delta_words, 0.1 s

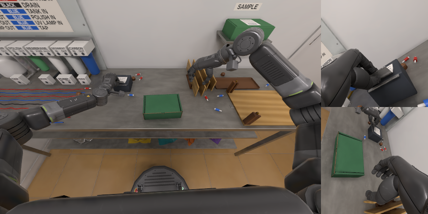R 183 337 418, 4 100 8, -89 0 46, 45, tips 15 17 124, 21 77 125, 4 77 125, -13 77 121, -27 80 109. L -287 472 577, 1 73 68, 0 68 -73, 0, tips 15 -37 125, 20 -48 125, 4 -50 123, -12 -47 121, -27 -50 109. Base. Head -3 50. Camera 576, 0 80 61, 100 0 0

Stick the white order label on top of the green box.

R down 1 away 2 tipaway 0 close 1t500500500i500500500m500500500r500500500l500500500 L up 32 away 19 tipnear 1t503476491i500506497m500501499r500501499l500500500 B500500500 E500499
